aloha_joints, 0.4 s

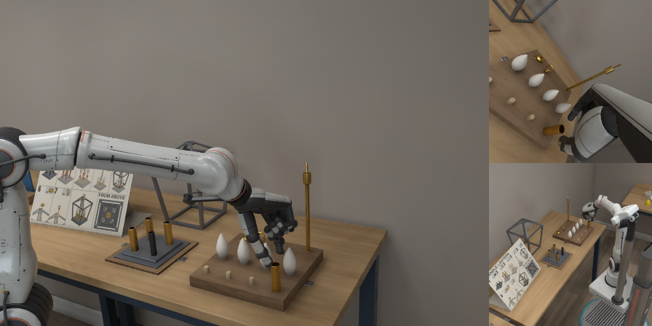R joints 36 0 107 15 44 -81, 564 -291 105, 7 -31 -95, 98 21 0, 23, tips 21 35 177, 22 98 178, 9 62 105, -14 57 94, -30 56 84. Torso joints 377. Base. Camera -231 -965 680, 69 65 -31, 67 -74 -6
[0.623, -0.003, 1.863, 0.260, 0.773, -1.415, 0.17, 0.021, 0.035, 0.177, 0.022, 0.098, 0.178, 0.009, 0.062, 0.105, -0.014, 0.057, 0.094, -0.030, 0.056, 0.084, 0.377, 0.000, 0.000, 0.000]

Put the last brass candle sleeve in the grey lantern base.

[0.621, -0.001, 1.876, 0.261, 0.749, -1.404, 0.17, 0.022, 0.035, 0.177, 0.022, 0.097, 0.178, 0.009, 0.062, 0.105, -0.014, 0.057, 0.094, -0.030, 0.056, 0.084, 0.377, 0.000, 0.000, 0.000]
